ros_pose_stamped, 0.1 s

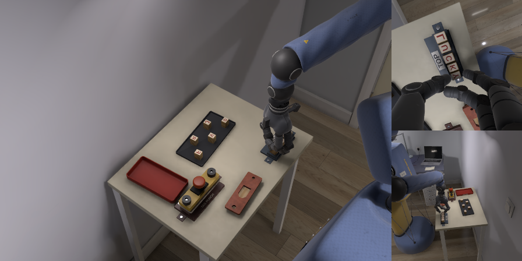R 552 -174 57, -5 1 -100, -100 8 5, 6, tips 0 -24 177, 15 22 178, -15 -15 154. Camera -121 514 1294, 55 -32 -77, -53 -85 -3
pose: {position: {x: 0.5522, y: -0.1738, z: 0.0574}, orientation: {x: 0.678, y: -0.734, z: -0.024, w: 0.015}}
gripper: {position: 0.0055}
thumb: {thumb_x: 0.0000, thumb_y: -0.0243, thumb_z: 0.1767}
index: {index_x: 0.0152, index_y: 0.0223, index_z: 0.1779}
middle: {middle_x: -0.0152, middle_y: -0.0149, middle_z: 0.1539}

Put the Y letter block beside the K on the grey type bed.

pose: {position: {x: 0.5526, y: -0.1733, z: 0.0961}, orientation: {x: 0.678, y: -0.734, z: -0.024, w: 0.015}}
thumb: {thumb_x: 0.0000, thumb_y: -0.0243, thumb_z: 0.1770}
index: {index_x: 0.0152, index_y: 0.0228, index_z: 0.1778}
middle: {middle_x: -0.0152, middle_y: -0.0147, middle_z: 0.1533}
